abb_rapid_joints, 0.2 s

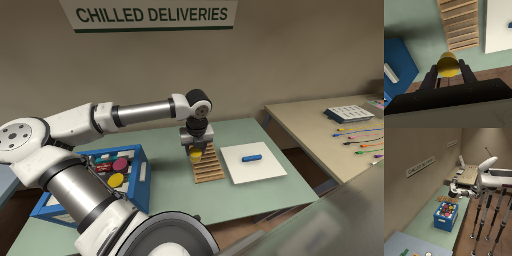R joints -41 106 75 135 69 90 -83, 520 -163 235, 1 1 -100, -22 -98 -1, 51. Torso joints 603. Base. Camera 246 -32 658, 66 -28 -70, -39 -92 0
MoveAbsJ [-40.6,105.9,74.9,134.6,68.7,89.5,-83.5], vmax, fine, tool0;
g_MoveTo 51.3;
Set_torso [603.0];
Set_base [0.0,0.0,0.0];

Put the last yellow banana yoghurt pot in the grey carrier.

MoveAbsJ [-51.5,104.8,71.7,134.0,66.8,92.8,-72.8], vmax, fine, tool0;
g_MoveTo 49.0;
